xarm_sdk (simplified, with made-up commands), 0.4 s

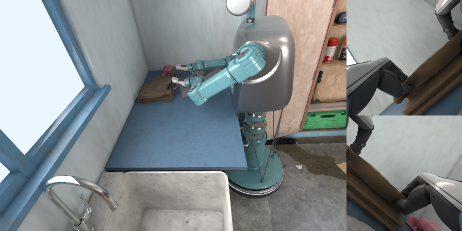R 596 -225 918, 73 15 -67, 66 13 74, 2, tips 17 33 125, 22 51 126, 4 49 126. L 570 -45 919, 74 7 -67, -66 -6 -75, 3, tips 15 -33 124, 21 -50 126, 4 -50 126. Base. Camera 89 1102 1634, 31 -73 -61, -95 -27 -17
right.set_servo_cartesian([596.4, -224.6, 917.5, 132.1, 0.0, 101.3])
right.set_gripper_position(14)
right.move_thumb(17.3, 33.2, 124.6)
right.move_index(21.7, 50.6, 125.8)
right.move_middle(4.2, 49.1, 125.9)
left.set_servo_cartesian([569.9, -44.7, 918.7, -131.8, 0.1, -84.7])
left.set_gripper_position(23)
left.move_thumb(14.7, -32.6, 124.4)
left.move_index(21.4, -49.9, 125.5)
left.move_middle(3.9, -50.4, 126.2)
base.move(0.0, 0.0, 0.0)

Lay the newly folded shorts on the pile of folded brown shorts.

right.set_servo_cartesian([592.1, -226.4, 906.6, 132.0, 0.1, 101.3])
right.set_gripper_position(0)
right.move_thumb(20.2, 74.1, 104.3)
right.move_index(17.6, 22.1, 110.2)
right.move_middle(5.3, 34.1, 116.9)
left.set_servo_cartesian([565.7, -46.2, 907.4, -131.8, 0.1, -84.7])
left.set_gripper_position(0)
left.move_thumb(20.1, -73.6, 104.1)
left.move_index(17.7, -22.2, 110.2)
left.move_middle(5.3, -35.5, 117.4)
base.move(-0.2, 0.2, 0.0)
